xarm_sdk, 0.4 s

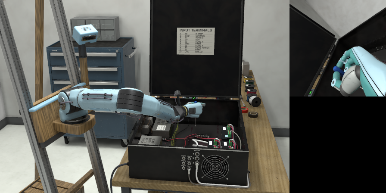R 743 356 897, -24 96 -15, 97 25 -1, 3, tips 18 33 106, 18 59 108, 6 45 63, -10 43 56, -22 42 51. Camera 1310 -1494 1633, -40 85 -34, 91 42 -3
arm.set_servo_cartesian([742.8, 356.4, 897.2, -178.0, -81.5, 102.3])
arm.set_gripper_position(31)
arm.move_thumb(17.7, 33.3, 106.4)
arm.move_index(18.4, 58.6, 107.9)
arm.move_middle(6.3, 44.8, 62.7)
arm.move_ring(-10.1, 43.1, 55.8)
arm.move_little(-21.7, 41.8, 50.7)

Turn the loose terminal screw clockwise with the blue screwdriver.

arm.set_servo_cartesian([739.1, 355.9, 882.2, -178.0, -84.1, 101.3])
arm.set_gripper_position(0)
arm.move_thumb(17.7, 36.4, 104.4)
arm.move_index(18.9, 53.3, 105.4)
arm.move_middle(6.3, 44.6, 62.3)
arm.move_ring(-10.2, 43.4, 55.6)
arm.move_little(-21.0, 40.9, 51.4)
